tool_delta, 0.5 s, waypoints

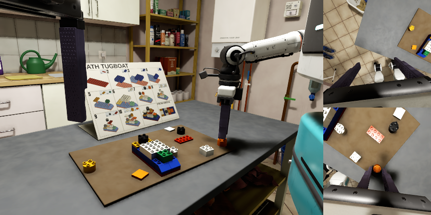R 219 265 668, 0 100 0, 40 0 92, 38. L -135 83 205, 0 100 0, 32 0 95, 128. Base. Camera 318, 1 26 97, 100 -3 0

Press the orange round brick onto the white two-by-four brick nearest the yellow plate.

R500500512500500500500 L500501499 B500500500
